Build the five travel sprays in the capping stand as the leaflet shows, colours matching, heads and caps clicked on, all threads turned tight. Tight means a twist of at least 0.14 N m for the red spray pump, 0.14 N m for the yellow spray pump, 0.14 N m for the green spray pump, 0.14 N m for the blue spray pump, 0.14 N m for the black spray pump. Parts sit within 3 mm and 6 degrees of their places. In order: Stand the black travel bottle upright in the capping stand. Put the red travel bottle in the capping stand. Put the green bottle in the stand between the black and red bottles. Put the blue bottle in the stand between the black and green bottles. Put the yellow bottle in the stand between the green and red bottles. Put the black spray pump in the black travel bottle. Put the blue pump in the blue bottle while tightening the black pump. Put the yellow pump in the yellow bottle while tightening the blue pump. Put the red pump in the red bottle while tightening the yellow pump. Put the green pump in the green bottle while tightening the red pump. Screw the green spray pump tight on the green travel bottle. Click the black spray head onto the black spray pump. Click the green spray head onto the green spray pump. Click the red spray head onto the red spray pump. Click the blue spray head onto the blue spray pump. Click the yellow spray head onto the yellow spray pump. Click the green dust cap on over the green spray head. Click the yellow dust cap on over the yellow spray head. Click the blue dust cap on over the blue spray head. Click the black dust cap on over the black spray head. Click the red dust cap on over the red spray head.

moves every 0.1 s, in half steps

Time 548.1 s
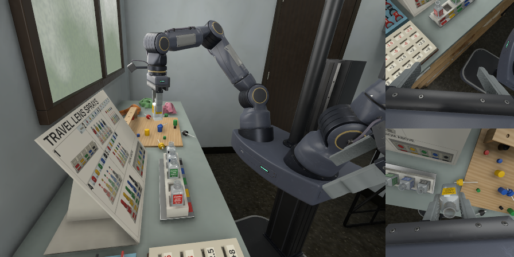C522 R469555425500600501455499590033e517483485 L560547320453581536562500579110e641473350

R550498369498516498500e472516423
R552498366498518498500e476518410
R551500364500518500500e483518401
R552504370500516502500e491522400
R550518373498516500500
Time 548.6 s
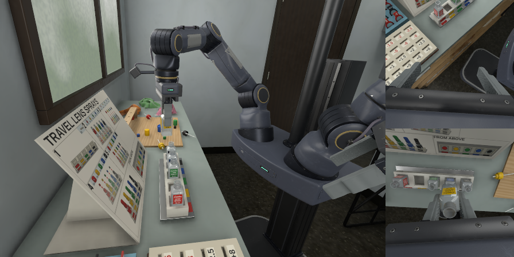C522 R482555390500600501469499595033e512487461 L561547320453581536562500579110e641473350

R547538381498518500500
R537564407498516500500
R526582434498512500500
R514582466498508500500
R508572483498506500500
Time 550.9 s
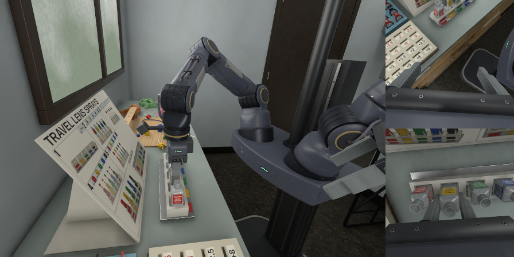C522 R490588367500600500483500599033e509502439 L561547320453581537562500579110e641473350

R500528502498500500513
R500516502
hold
R502498502
hold
hold
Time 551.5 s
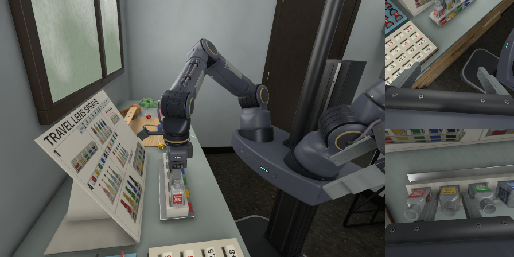C522 R490591367500600500483500599046e508504438 L561547320453581537562500579110e641473350

hold
hold
R502470504
R503442506
R502420516500504500500
R503418536500508500474e511458541
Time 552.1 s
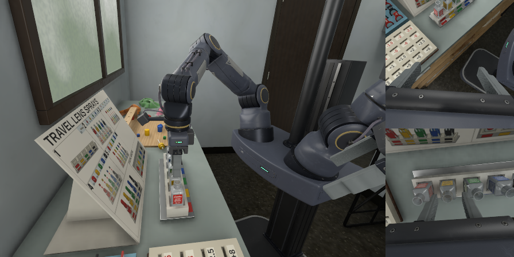C522 R491579369500600500484500599046e510499441 L561547320453581537562500579110e641473350

R507438574500518500500e509448569
R510462612500526500500e512442595
R513484631500530500500
R513494633500530498500
R513500635502532498500
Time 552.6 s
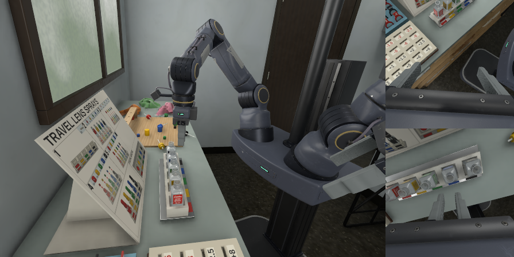C522 R493572398500600499508501600020e515484464 L561547320453581537562500579110e641473350

R513500635502532498500
R513500635502532498500
R513498637500532498500
R513500637500532500500
R513500637500532500500
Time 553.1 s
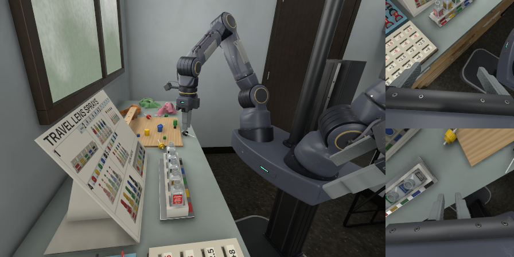C522 R496573433500600499536501593020e530474487 L561547320453581537562500578110e640473350

R515500637502532498500
R513500633502530498500
R513502633500530500500
R512504629500530500500
R512516609500526498500
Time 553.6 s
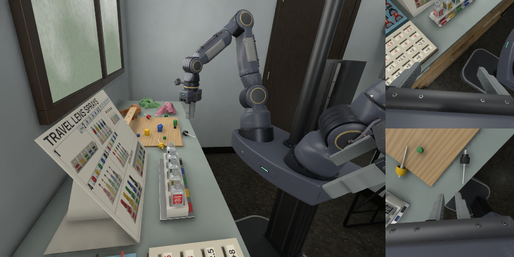C522 R499573466501600498560501580020e551468499 L561546320453581537562500579110e640473350

R509532586502520498500
R505546554502514500500
R503552526
R501550510
R501542504500500500500
